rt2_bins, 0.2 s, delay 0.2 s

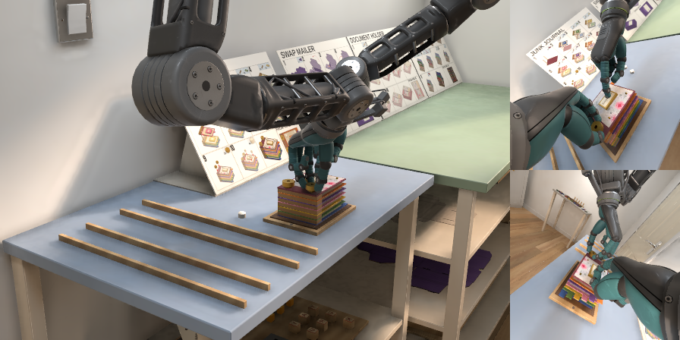R 182 -133 78, -5 15 -99, -25 95 16, 0, tips 33 78 95, 29 110 122, 5 40 64, -10 38 59. L 105 -16 92, 0 0 -100, -99 15 0, 17, tips 16 -31 124, 24 -62 125, 6 -63 125, -10 -40 63. Base. Camera -704 787 496, 74 -60 -32, -63 -78 0

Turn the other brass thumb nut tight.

0 128 128 128 128 128 128 255 128 128 128 128 128 128 128 128 128 128 128 128 128 129 128 128 128 49 250 128 128 128 128 128 128 128 128 128 128 128 127 128 128 128
